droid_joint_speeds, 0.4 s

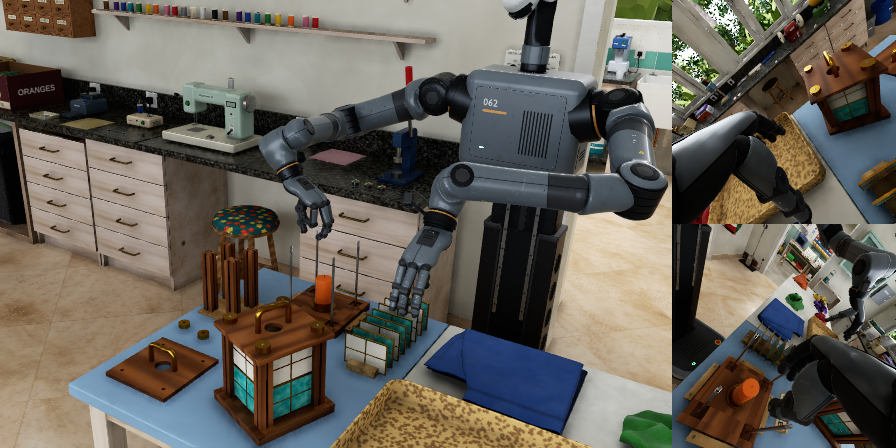R joints -4 67 5 110 103 -84 -71, 432 -370 228, 3 0 -100, 7 100 1, 37, tips 17 20 123, 26 75 124, 6 74 124, -13 40 66. L joints 64 33 -59 86 -142 76 -117, 605 -19 238, 0 0 -100, -100 0 0, 96, tips 17 13 122, 29 -106 123, 6 -107 125, -18 -107 121. Torso joints 786. Base. Camera 1637 427 824, -79 -48 -37, -53 85 3

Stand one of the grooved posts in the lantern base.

[0.73, -0.03, -0.32, -1.07, -0.01, -0.50, -0.62, 0.61, 0.000, -0.008, 0.000, 0.000, -0.002, 0.000, 0.000, -0.001, 0.003, 0.000, -0.001, 0.002, 0.00, 0.01, 0.00, 0.02, 0.00, 0.00, 0.01, 0.00, 0.000, 0.000, 0.000, 0.000, 0.000, 0.000, 0.000, 0.000, 0.000, 0.000, 0.000, 0.000, 0.000, 0.000, 0.000, 0.000]
